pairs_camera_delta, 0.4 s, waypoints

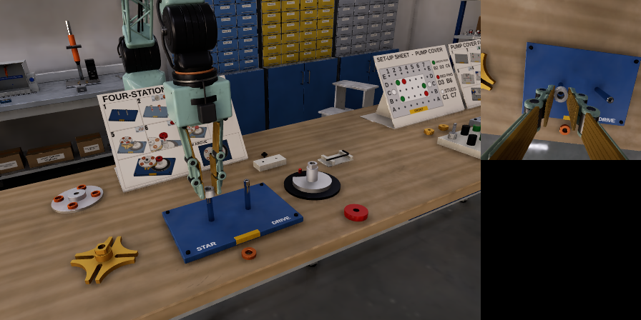R -75 58 775, 6 90 43, 91 -23 36, 27. Camera 494, -6 -90 -43

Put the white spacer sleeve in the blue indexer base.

position x=+1 y=+8 z=+4 rotation rx=-0.6 ry=-10.2 rz=-4.8 grip=-11
